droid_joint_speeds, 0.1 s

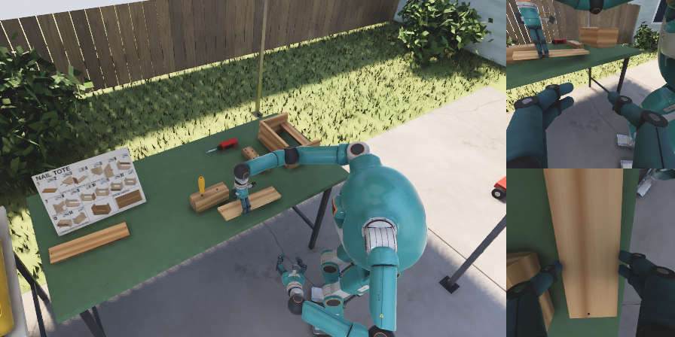R joints 90 31 -48 66 66 -100 -83, 603 -88 65, 0 0 -100, -63 77 0, 79, tips 0 -50 146, 12 46 147, -12 46 146. L joints 8 69 -7 115 140 -55 -4, 351 199 84, 10 -96 -25, -99 -9 -4, 50, tips 0 34 145, 12 -33 146, -12 -33 146. Torso joints 422. Base. Camera 494 1020 1359, 4 -73 -68, -99 -10 5

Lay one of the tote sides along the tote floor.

[0.29, 0.10, 0.11, 0.08, 0.20, -0.33, 0.08, 0.49, 0.000, 0.000, 0.000, 0.000, 0.000, 0.000, 0.000, 0.000, 0.000, 0.00, 0.00, 0.00, 0.00, 0.00, 0.00, 0.00, 0.60, 0.000, 0.000, 0.000, 0.000, 0.000, 0.000, 0.000, 0.000, 0.000, 0.000, 0.000, 0.000, 0.00]
